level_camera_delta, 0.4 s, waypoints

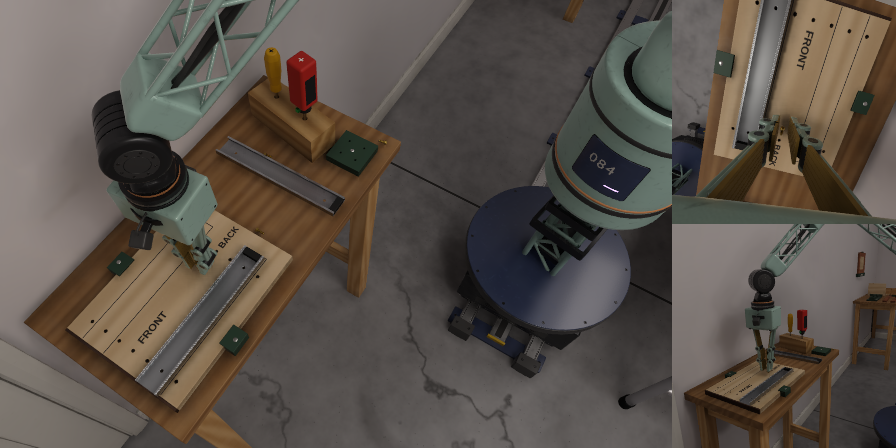R -245 846 413, 1 100 0, -90 1 43, 17. Base. Camera 907, 0 87 50, 100 0 0

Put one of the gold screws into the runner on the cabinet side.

R500519501500505501500 B500500500
